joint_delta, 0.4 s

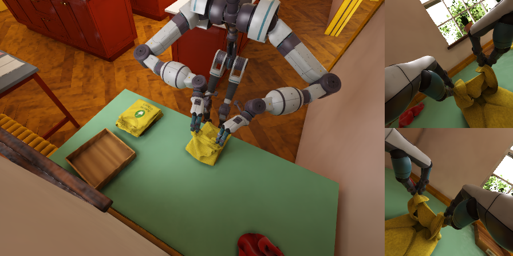R joints 83 29 -84 116 -4 -70 78, 713 111 155, 52 17 -84, 80 25 55, 0, tips 21 46 154, 30 64 155, 6 61 154. L joints 51 66 -44 121 13 -34 57, 721 261 155, 52 -16 -84, -80 25 -55, 0, tips 21 -48 153, 31 -65 155, 6 -62 153. Torso joints 485. Base. Camera 1233 352 974, -51 -26 -82, -48 88 2

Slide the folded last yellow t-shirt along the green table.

R449503470547378455538500t502522492i499484494m500495497 L345507591544325528615500t502480493i498515493m501504497 B500500500
